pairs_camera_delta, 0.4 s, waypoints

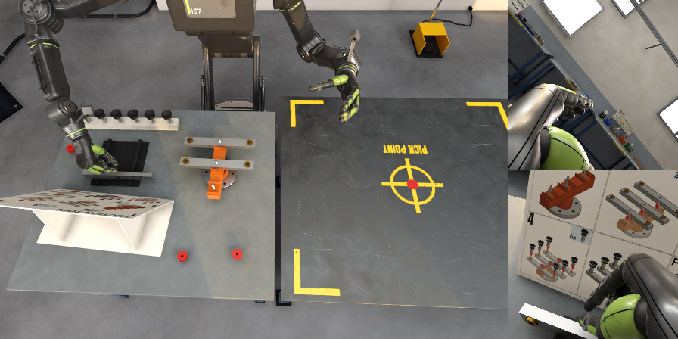R -464 -9 979, 53 41 75, -4 89 -45, 0, tips 15 38 125, 16 56 126, 6 44 75, -10 40 66, -21 39 60. L 196 -188 789, -81 46 -35, -58 -62 52, 96, tips 15 12 123, 21 -106 124, 4 -106 125, -13 -107 122, -28 -104 102. Base. Camera 965, -3 -45 -89

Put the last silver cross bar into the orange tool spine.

R: position x=-31 y=+4 z=+22 rotation rx=+0.2 ry=+0.4 rz=+0.7 grip=+16 thumb thumb_x=+0 thumb_y=-17 thumb_z=+0 index index_x=-2 index_y=+16 index_z=+0 middle middle_x=+0 middle_y=-1 middle_z=+0 ring ring_x=+0 ring_y=+0 ring_z=+0 little little_x=+0 little_y=+0 little_z=+0 | L: position x=-1 y=-1 z=+0 rotation rx=+0.0 ry=+0.1 rz=+0.0 | base forward=+0 left=+0 turn_left=+0.0
